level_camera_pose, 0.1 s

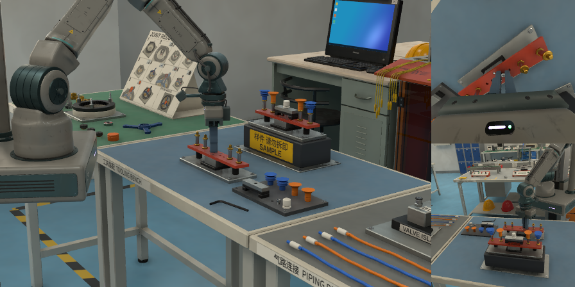R -7 533 1893, 0 100 -2, -4 2 100, 8. Base. Camera 591, 0 27 96, 100 0 0
R498633723500600498496502600008 B500500500

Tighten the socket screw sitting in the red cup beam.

R498633723501600499495501600000
